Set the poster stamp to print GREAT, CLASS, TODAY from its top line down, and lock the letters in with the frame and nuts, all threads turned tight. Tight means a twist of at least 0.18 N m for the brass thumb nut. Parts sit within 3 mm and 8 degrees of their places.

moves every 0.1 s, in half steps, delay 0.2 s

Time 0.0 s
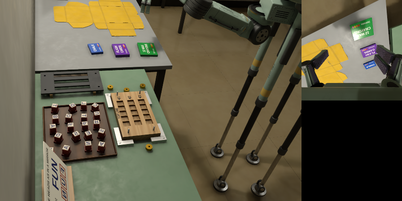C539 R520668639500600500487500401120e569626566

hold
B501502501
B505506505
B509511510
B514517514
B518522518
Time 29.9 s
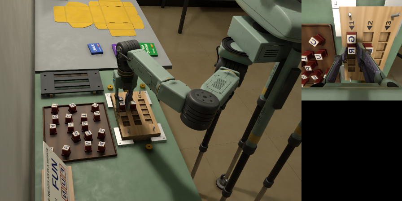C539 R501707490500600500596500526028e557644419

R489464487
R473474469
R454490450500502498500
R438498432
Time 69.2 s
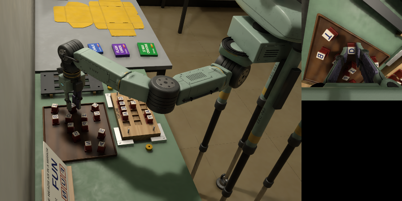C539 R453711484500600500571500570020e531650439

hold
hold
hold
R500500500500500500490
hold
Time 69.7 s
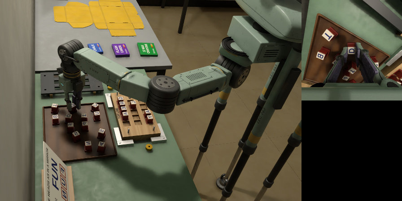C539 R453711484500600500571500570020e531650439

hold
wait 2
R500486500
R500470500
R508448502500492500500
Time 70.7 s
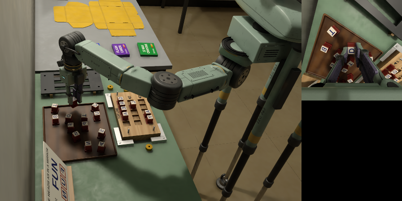C539 R455699485500600500564500577020e534643438

R569488504500426498500
R572498507500424498500e539490466
R575500506500422498500
R575500506500420498500
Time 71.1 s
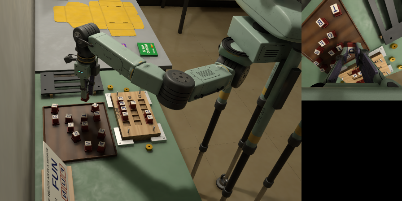C539 R471693486499600500512500599020e542639430

R573500505500422500500
R575502506500422498500
R573500505502422499500
R573500505502424499500
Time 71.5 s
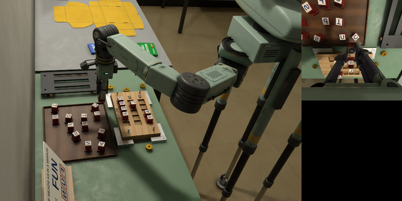C539 R487694487499600499454500589020e552634424

R573500505500424500500
R575500506500420498500
R573500505500422498500e542494479
R573500505502422499500e539512476
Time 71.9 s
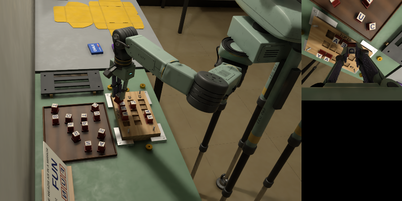C539 R501693488499600499417500556020e563627421

R571502505502424500500e541498485
R563512505500434498500
R552524504500444498500
R538534503500458498500
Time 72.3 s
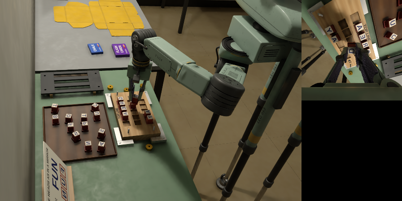C539 R517694490499600500400499502020e572626417

R526536502500472500500
R512526501500484500500
R504516501
hold
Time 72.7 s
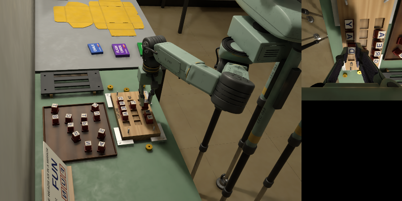C539 R525701490500600500404500474020e574625417

hold
hold
hold
hold
hold
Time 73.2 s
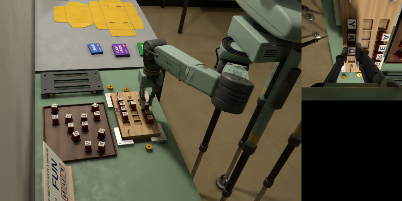C539 R525702490500600500404500473020e574625417

hold
R500504500
R500508500
R500510500
R500510500
R500510500
R500512500
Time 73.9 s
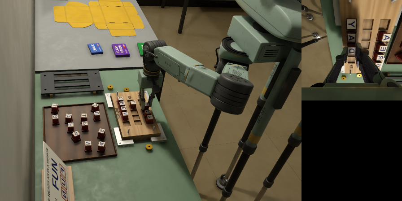C539 R525704490500600500404500473020e574626416

R500510500
R500510500
hold
hold
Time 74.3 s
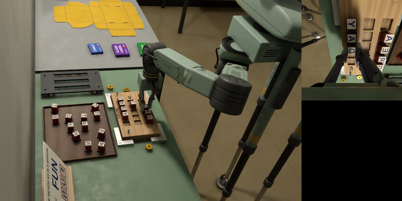C539 R525706490500600500404500473020e573626416

hold
R500502500500500500510
R500502500500500500508
hold
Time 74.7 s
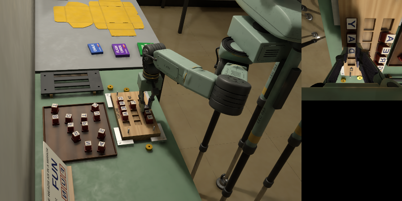C539 R525707490500600500404500473020e573627416

hold
hold
hold
R500486500
R500474500
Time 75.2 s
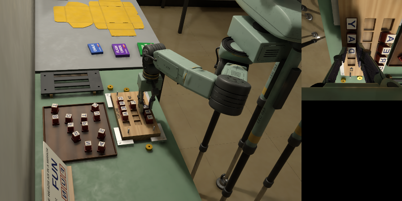C539 R525707490500600500404500473028e573627416

R494464499
R482462498500502500500e500494502
R455474497500504500500e478502507
R429490495500506500500e458508512
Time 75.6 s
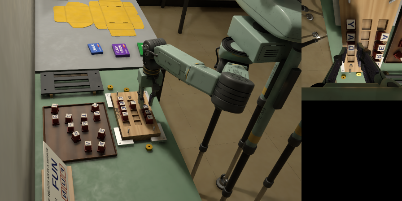C539 R523700490500600500403500474028e574624417

R401498493500508500500e442512519
R385500491500510500500e432516525
R375500490500512500500e427518532
R373500490500512502500e428520536
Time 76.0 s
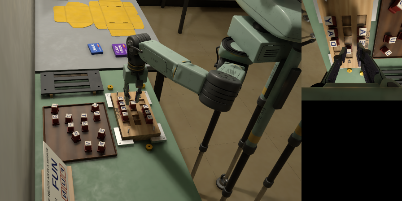C539 R503698488501600500402501480028e562627421

R373500490500512502500e427522540
R373500490500512502500e425526546
R371500489500512502500
R373502490499510504500
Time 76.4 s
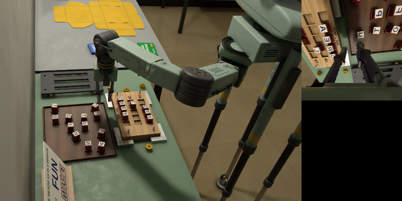C539 R472698486501600501401501490028e546632429

R375504490499510504500
R377510491499512504500
R399522492498510501500
R417526494497506503500
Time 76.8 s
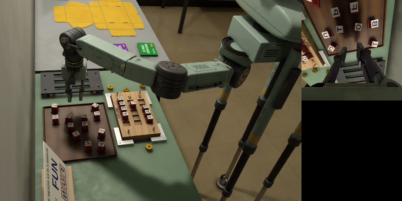C539 R446700483501600501400501498028e530638444

R443522497499504504500
R466514498
R484508496500502502500
R494502499
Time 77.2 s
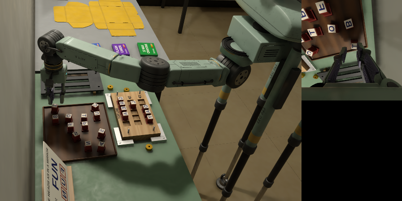C539 R436704483501600501400501500028e522643455

hold
hold
hold
hold
hold
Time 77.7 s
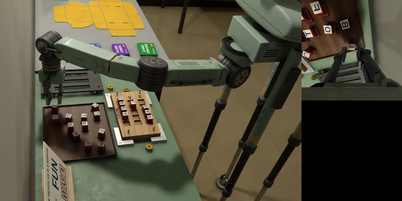C539 R435704483500600500400500501028e521643455

R500508500500498500500
R500516500
R500524500
R500528500
R500524500
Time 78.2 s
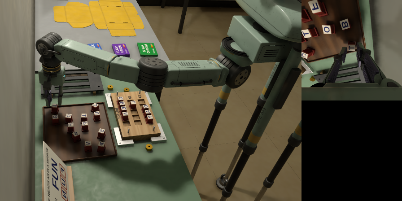C539 R435708483500600500400500500028e521644455

R500514500
hold
hold
R500500500500500502484
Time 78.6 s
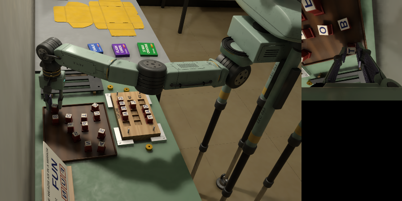C539 R435711483500600500400500500028e521646455

hold
hold
hold
hold
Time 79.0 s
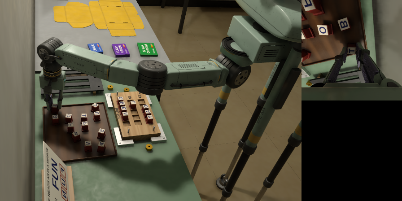C539 R435711483500600500400500500021e521646454

hold
hold
hold
hold
